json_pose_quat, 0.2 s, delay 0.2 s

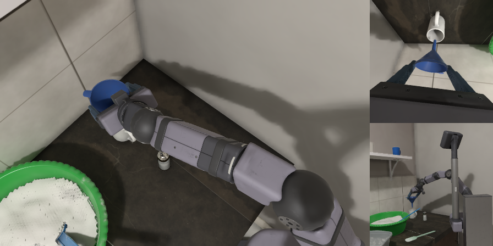R 446 550 238, 58 49 -65, -66 75 -2, 103. Camera 17 334 985, 44 2 -90, 6 -100 1
{"arm": {"position": [0.446, 0.550, 0.238], "rotation": [0.393, -0.323, 0.850, 0.137], "gripper": 0.103}}

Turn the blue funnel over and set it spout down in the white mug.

{"arm": {"position": [0.447, 0.551, 0.227], "rotation": [0.393, -0.322, 0.850, 0.137], "gripper": 0.099}}
